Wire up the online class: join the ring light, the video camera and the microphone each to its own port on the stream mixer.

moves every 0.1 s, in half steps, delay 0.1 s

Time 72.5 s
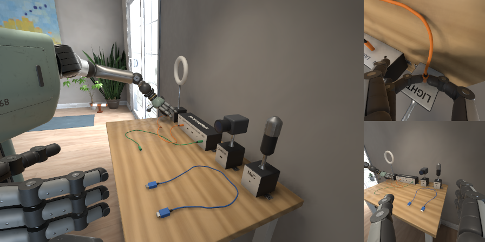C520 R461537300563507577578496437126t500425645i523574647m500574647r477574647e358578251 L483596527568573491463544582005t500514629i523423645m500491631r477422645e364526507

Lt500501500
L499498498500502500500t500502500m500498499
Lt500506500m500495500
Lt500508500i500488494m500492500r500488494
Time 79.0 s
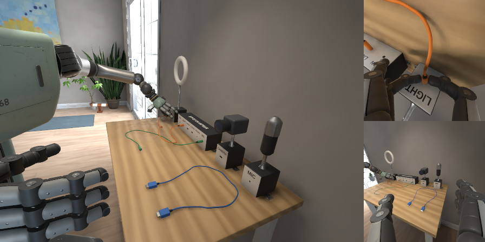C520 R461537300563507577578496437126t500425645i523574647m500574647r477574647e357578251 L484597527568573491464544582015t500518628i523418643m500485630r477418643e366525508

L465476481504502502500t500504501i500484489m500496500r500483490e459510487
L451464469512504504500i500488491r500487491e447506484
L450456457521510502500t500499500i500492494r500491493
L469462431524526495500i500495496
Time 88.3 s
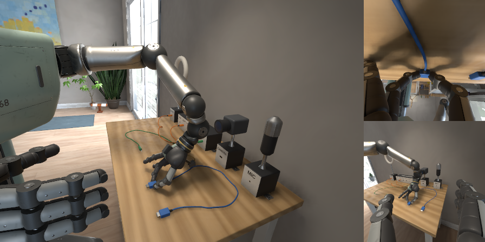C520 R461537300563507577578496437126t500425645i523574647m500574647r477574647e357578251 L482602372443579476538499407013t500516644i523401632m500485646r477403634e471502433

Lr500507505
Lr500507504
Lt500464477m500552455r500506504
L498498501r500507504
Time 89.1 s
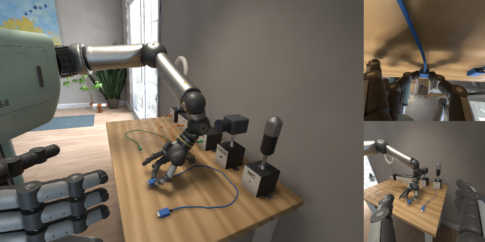C520 R461537300563507577578496437126t500425645i523574647m500574647r477574647e357578251 L483597372445579473542499409013t500516643i523409639m500485646r477418643e469500440

L518480522499454498500t500475488i500507504m500540475r500507503
L521482522500448500500t500481492i500507504m500533482
L523480523498442501500t500483494m500530485r500505502
L525480522498440501500t500483493r500501500
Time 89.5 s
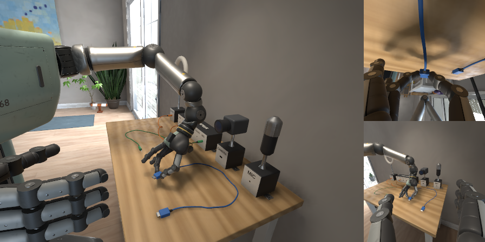C520 R461537300563507577578496437126t500425645i523574647m500574647r477574647e357578251 L488593376459579455572498431014t500517644i523416643m500485646r477424646e463505461

L523480523500440500500
L522480521500442500500
L524482520500442500500t500481492m500529485r500498499
L524482520500440500500
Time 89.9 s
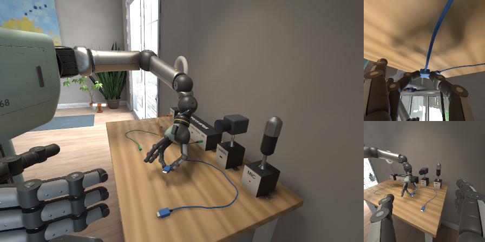C520 R461537300563507577578496437126t500425645i523574647m500574647r477574647e357578251 L494589380483579441595498469015t500518645i523418644m500485646r477425646e453510477

L524480520498440501500e457506547
L521482519498440501500
L522484517500440500500
L523490515501440502500
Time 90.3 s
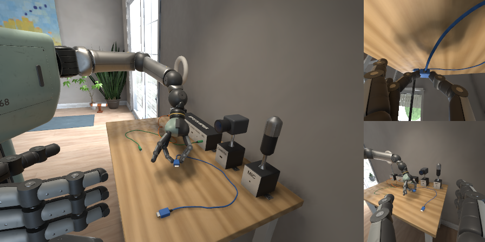C520 R461537300563507577578496437126t500425645i523574647m500574647r477574647e357578251 L500585384511578439599498515015t500518645i523418644m500485646r477424645e445511487

L525496514501440502500
L523504515500440500500i500499499r500499500
L523506515500440500500
L526506516500440500500e518496487
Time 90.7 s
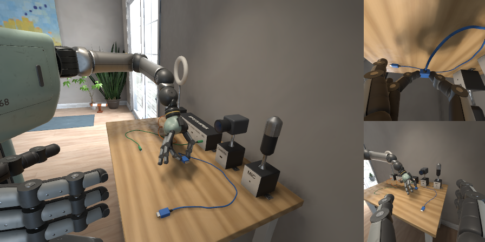C520 R461537300563507577578496437126t500425645i523574647m500574647r477574647e357578251 L506585388536579450582498557015t500518645i523418644m500485646r477423645e443513488

L526508516501440502500t500477489i500502501m500534480
L528508515501440502500t500479491i500503501m500532483
L526508513500440500500t500475488m500537478
L526508513500440500500t500472485i500502501m500541472
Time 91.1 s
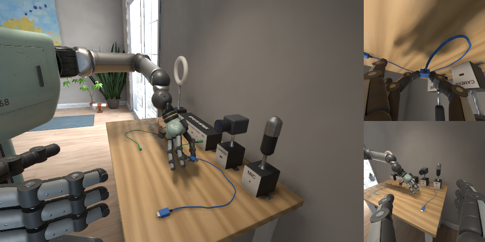C520 R461537300563507577578496437126t500425645i523574647m500574647r477574647e357578251 L513587392554579471549499587014t500518644i523420644m500485646r477422645e450513481

L526506513501440502500t500468482i500502501m500545467
L528506515501442502500t500465479m500549461
L526506513500444500500t500463476m500552455e550490421
L524506513500448500500e546476416
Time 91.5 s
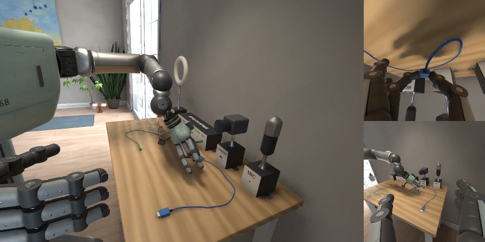C520 R461537300563507577578496437126t500425645i523574647m500574647r477574647e357578251 L520588395561579496507499600013t500517644i523422645m500485646r477422645e461511466

Re502500499 L526510513501454502500e537468417
L530514515501460502500t500465478i500501500m500550458e530468425
L533518516500468500500t500470483i500502501m500546466r500502501e522476438
L532524517500474500500t500475488i500504501m500540475r500504501e518488446
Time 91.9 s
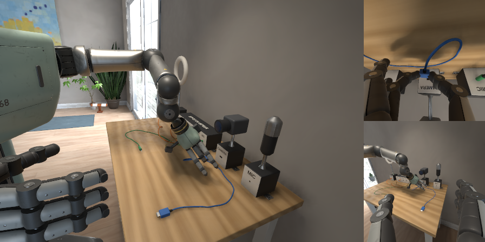C520 R461537300563507577578496437126t500425645i523574647m500574647r477574647e357578251 L526591398559579517475499597013t500516644i523423645m500485646r477422645e467505451

L529520516500480500500t500481492i500504502m500533482r500504502
L521514512500486500500t500483493i500502501m500530484r500502500
L509508506500492500500i500499500r500499500
hold
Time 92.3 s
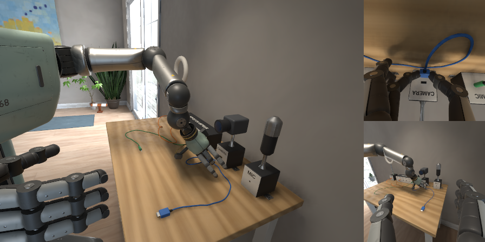C520 R461537300563507577578496437126t500425645i523574647m500574647r477574647e357578251 L532595401556579525461499592014t500517644i523426647m500485646r477426647e469506445

Li500498499r500497499
hold
L500498503
L502494503
L505492504499500498500
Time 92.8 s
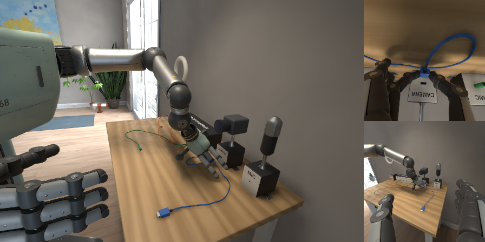C520 R461537300563507577578496437126t500425645i523574647m500574647r477574647e357578251 L532595401556579525461499592014t500518644i523424646m500485646r477423646e469506445

L505490504498502497500
L505490504498502497500
L506490505
L505492504499500498500
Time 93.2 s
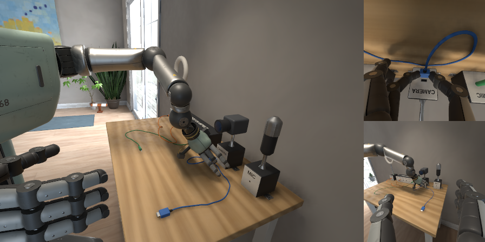C520 R461537300563507577578496437126t500425645i523574647m500574647r477574647e357578251 L534593402558578524462500592014t500518644i523424646m500485646r477423646e468505447

L505494504
L505494504499500498500
L505496504
L505496504499502498500
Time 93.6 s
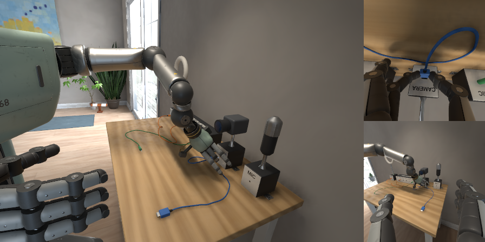C520 R461537300563507577578496437126t500425645i523574647m500574647r477574647e357578251 L536592402559578523462501592014t500518644i523424646m500485646r477423646e468505447

L506498505
L506498505
L505500507
L503500505
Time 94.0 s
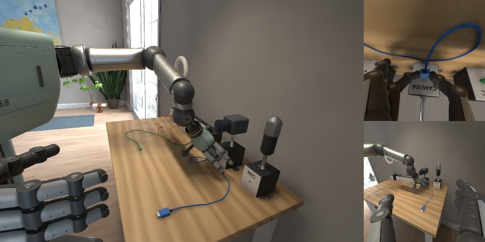C520 R461537300563507577578496437126t500425645i523574647m500574647r477574647e357578251 L537592403559577522463502593014t500518644i523424646m500485646r477423646e468505448

L503498505
L502498503
L503498505t500480491i500499499m500532482r500499500
Lt500476488m500537477
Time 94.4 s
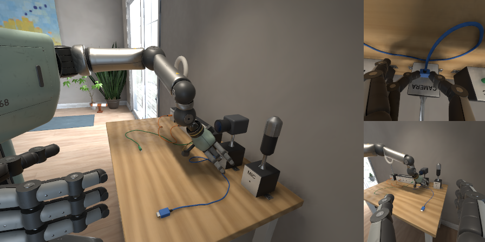C520 R461537300563507577578496437126t500425645i523574647m500574647r477574647e357578251 L538592403559578522463502593014t500518644i523424646m500485646r477423646e468505449

L506500505t500472486m500542472
L506500505t500469482m500546466
L506498505t500466479m500549460
L509498506t500463476m500552455r500500499
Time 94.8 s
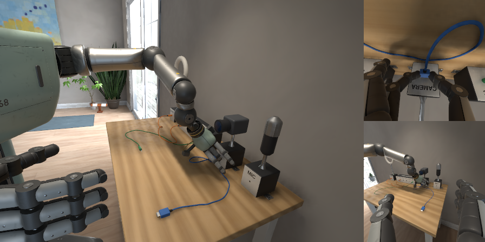C520 R461537300563507577578496437126t500425645i523574647m500574647r477574647e357578251 L538592404559578522463502593014t500517644i523423645m500486646r477422645e468505449

L509500506
L509500506
L512500506t500464477
L515500507
